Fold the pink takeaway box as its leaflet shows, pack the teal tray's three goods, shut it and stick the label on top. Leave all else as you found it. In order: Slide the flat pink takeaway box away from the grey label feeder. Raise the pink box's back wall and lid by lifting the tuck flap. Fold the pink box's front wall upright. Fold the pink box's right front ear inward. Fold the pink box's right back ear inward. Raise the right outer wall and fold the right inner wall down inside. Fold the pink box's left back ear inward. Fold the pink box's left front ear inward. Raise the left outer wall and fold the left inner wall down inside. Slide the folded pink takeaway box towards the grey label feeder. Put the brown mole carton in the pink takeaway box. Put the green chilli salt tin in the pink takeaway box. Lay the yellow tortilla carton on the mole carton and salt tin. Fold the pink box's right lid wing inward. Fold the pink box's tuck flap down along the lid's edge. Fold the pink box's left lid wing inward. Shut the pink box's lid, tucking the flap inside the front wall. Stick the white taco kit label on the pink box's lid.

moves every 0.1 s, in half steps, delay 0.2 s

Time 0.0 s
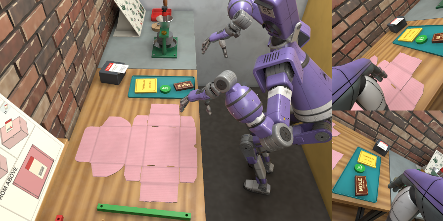C543 R561694561500600500407500538096t515488623i521606624m504606625r487607622e599649625 L532710474500600500593500462096t515512623i521394624m504394625r487393622e603704427

hold
R500496500 L500496500
R500488500e497496499 L500488500e497494502
R502476499e497488499 L500476500e497486502
R502466499e501478497 L500466500e497474502
R500456500e503470498 L502458499500500500500e496466500
R500448500e505464497 L500446500e494458501
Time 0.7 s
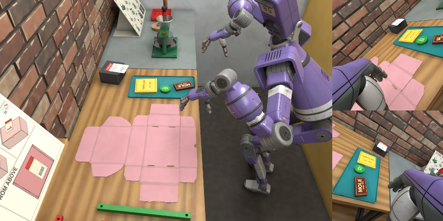C543 R561690561500600500407500538096t515488623i521606624m504606625r487607622e599646625 L532706474500600500593500462096t515512623i521394624m504394625r487393622e602701428

R500444500501500502500e505460497 L500444500e494454501
R500450500e505458497 L500448500e496454500
R500454500e506460499 L500454500e500456500
R500454500e506458499 L500454500e500456500
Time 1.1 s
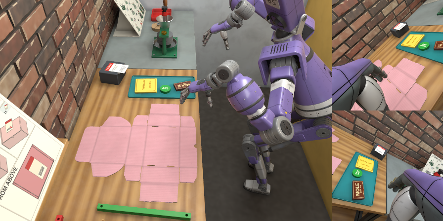C543 R561680561499600500407499538096t515488623i521606624m504606625r487607622e600638625 L532696473500600500593500462096t515512623i521394624m504394625r487393622e600691428

R500450500e506456499 L500452500e500456500
R500452500e506456499 L500452500501500502500e500456500
R500454500e506458499 L500454500e500456500
R500454500e506458499 L500454500e497456499
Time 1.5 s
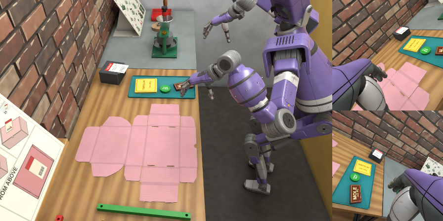C543 R561670561499600500407499538096t515488623i521606624m504606625r487607622e601629624 L532686473500600500593500462096t515512623i521394624m504394625r487393622e600682428

R500458500e506462499 L500458500e497458499
R500460500e506462499 L500460500e498460501
R500458500e506460499 L500458500e498458501
R500458500e506458499 L500456500e498458501
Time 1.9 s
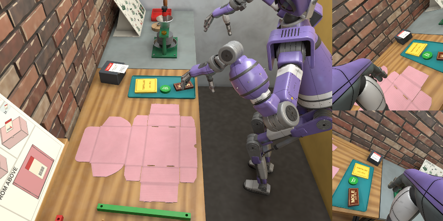C543 R561660561499600500407499538096t515488623i521606624m504606625r487607622e602621624 L532677474499600500593501462096t515512623i521394624m504394625r487393622e600674428

R500456500e508458498 L500456500e500456500
R500458500e508460498 L500458500e500458500
R500464500e506464499 L500464500e500462500
R500462500e508462498 L500462500e501460502
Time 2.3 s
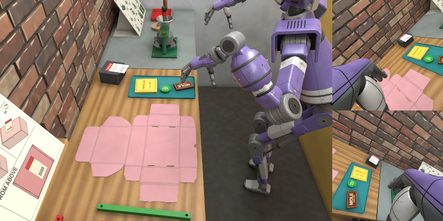C543 R561651561499600500407499538096t515488623i521606624m504606625r487607622e604612623 L532667473499600500593501462096t515512623i521394624m504394625r487393622e600665428

R498466501e509462499 L500466500e503462501
R498474501e507466500 L498474501e505466501
R498488501499500498500e503482501 L498488501499500498500e504480502
hold
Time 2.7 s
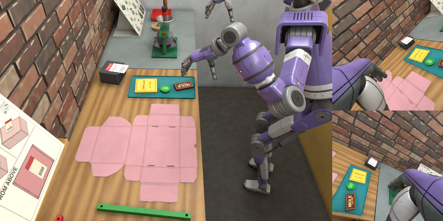C543 R561644561499600501407499538096t515488623i521606624m504606625r487607622e606605623 L532660473499600500593501462096t515512623i521394624m504394625r487393622e601657428

R498502501 L500502500
R500500500
hold
hold
